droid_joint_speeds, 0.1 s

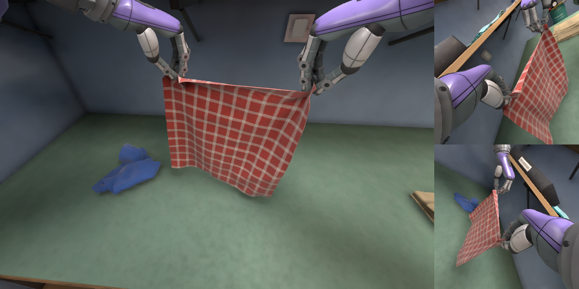R joints 103 38 -29 119 79 -100 11, 469 -109 379, 24 1 -97, 59 79 16, 0, tips 15 42 123, 21 56 126, 4 55 125, -13 50 122. L joints 152 60 -102 108 106 -53 -1, 526 150 365, 23 -7 -97, -63 75 -20, 0, tips 16 -44 122, 21 -58 126, 3 -59 125, -13 -53 121. Torso joints 407. Base. Head 8 42. Camera 177 11 494, 74 10 -67, 14 -99 0

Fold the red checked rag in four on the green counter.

[0.00, 0.00, 0.00, 0.00, 0.00, 0.00, 0.00, 1.00, 0.000, 0.000, 0.000, 0.000, 0.000, 0.000, 0.000, 0.000, 0.000, 0.000, 0.000, 0.000, 0.00, 0.00, 0.00, 0.00, 0.00, 0.00, 0.00, 1.00, 0.000, 0.000, 0.000, 0.000, 0.000, 0.000, 0.000, 0.000, 0.000, 0.000, 0.000, 0.000, 0.000, 0.000, 0.000, 0.00, 0.00, 0.00]
